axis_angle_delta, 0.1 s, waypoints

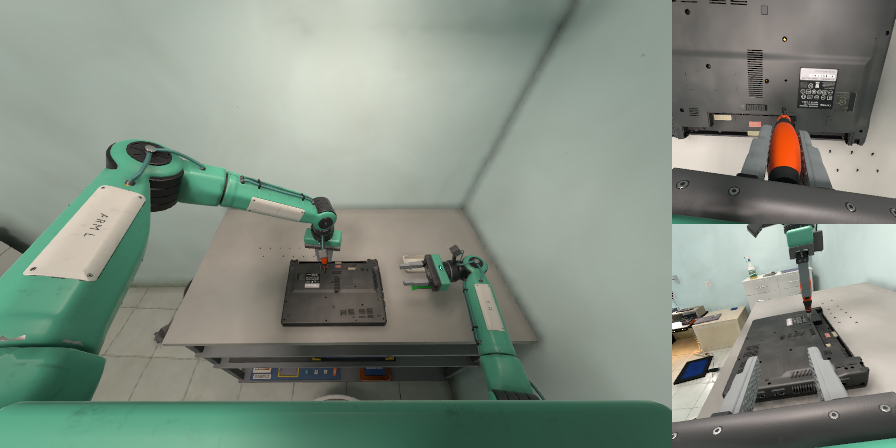R 526 -228 118, -1 99 -12, 100 1 0, 50. L 586 38 128, 0 0 -100, 13 99 0, 26. Base. Head 0 46. Camera 136 -1 760, 69 0 -72, 0 -100 0

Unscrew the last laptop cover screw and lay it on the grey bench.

right position: 0.0 0.0 0.0
left position: 0.1 0.0 0.1; rotation: 0.00 0.01 -1.00 17.2; gripper: 0.0
base: 0.0 0.0 0.0
head: 0.6 0.0
